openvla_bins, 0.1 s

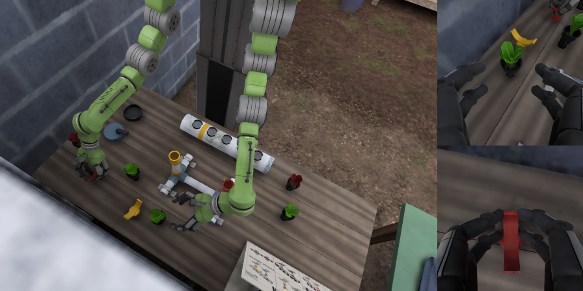R -503 125 1006, -20 82 54, -96 -28 6, 14, tips 17 -14 145, 18 16 146, -18 20 147, -18 -19 146. L -141 239 882, -84 29 45, -4 -87 48, 66, tips 18 41 146, 18 -41 147, -18 -41 146, -18 41 147. Base. Camera 1825, 8 -49 -87

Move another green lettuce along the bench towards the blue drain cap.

128 128 128 128 128 128 0 128 128 128 128 128 128 128 128 128 128 128 128 122 130 131 128 131 126 134 128 128 128 128 128 128 128 128 128 128 128 128 128 128 128
